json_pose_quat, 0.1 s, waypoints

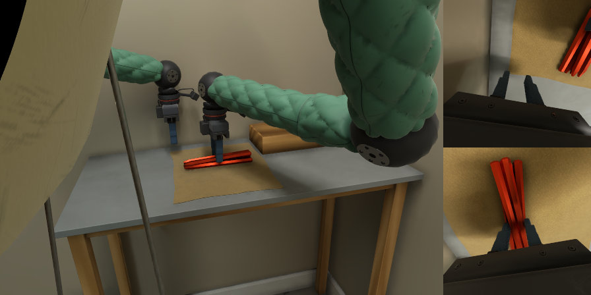R 729 -248 30, 0 0 -100, -97 -23 0, 31. L 841 -110 57, 0 0 -100, -99 -11 0, 32. Base. Camera -127 -214 400, 93 -5 -37, -7 -100 -5
{"right": {"position": [0.729, -0.248, 0.030], "rotation": [0.002, -0.784, 0.621, 0.001], "gripper": 0.031}, "left": {"position": [0.841, -0.110, 0.057], "rotation": [0.001, -0.744, 0.668, 0.001], "gripper": 0.032}, "base": [0.000, 0.000, 0.000]}

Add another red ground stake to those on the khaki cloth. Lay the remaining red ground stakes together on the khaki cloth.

{"right": {"gripper": 0.034}, "left": {"position": [0.840, -0.110, 0.057], "rotation": [0.003, -0.744, 0.668, -0.001]}}
